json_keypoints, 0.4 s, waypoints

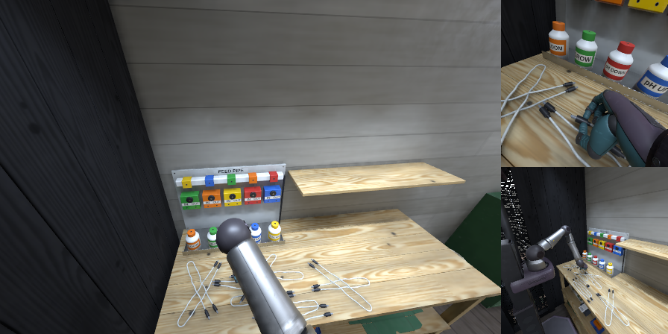R 532 160 25, -7 43 -90, 99 17 0, 1, tips 19 34 106, 18 56 108, 7 44 67, -10 41 59, -21 40 54. Base. Camera 34 143 929, 87 -12 -47, -13 -99 0
{"arm": {"points": [540.1, 108.6, 133.0, 521.3, 158.2, 24.9, 542.0, 161.7, 24.9], "thumb": [18.5, 34.1, 106.1], "index": [18.5, 56.3, 108.3], "middle": [6.5, 44.0, 66.6], "ring": [-9.9, 40.6, 58.9], "little": [-21.3, 39.6, 53.7]}, "base": [0.0, 0.0, 0.000]}

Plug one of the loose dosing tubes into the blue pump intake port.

{"arm": {"points": [539.8, 108.0, 149.2, 521.3, 157.7, 41.0, 541.0, 161.1, 41.1], "thumb": [20.6, 53.6, 93.5], "index": [23.5, 34.3, 93.1], "middle": [6.6, 44.0, 63.2], "ring": [-9.9, 41.4, 56.8], "little": [-21.3, 40.6, 51.4]}, "base": [-0.1, -0.2, 0.000]}
